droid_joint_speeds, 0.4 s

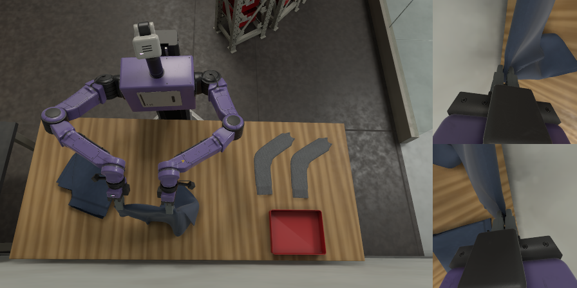R joints 120 38 76 94 -71 -92 2, 627 -166 1064, 58 -8 -81, 80 -11 58, 8. L joints 107 21 92 78 -77 -92 -11, 656 39 1066, 58 -8 -81, -80 11 -59, 11. Torso joints 670. Base. Camera 792 180 2274, -32 6 -94, 7 100 4

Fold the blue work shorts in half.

[-0.05, 0.12, -0.06, 0.44, -0.18, 0.02, 0.35, 0.96, -0.06, 0.29, -0.11, 0.57, -0.14, 0.07, 0.28, 0.94, 0.001, 0.000, 0.000, 0.000]
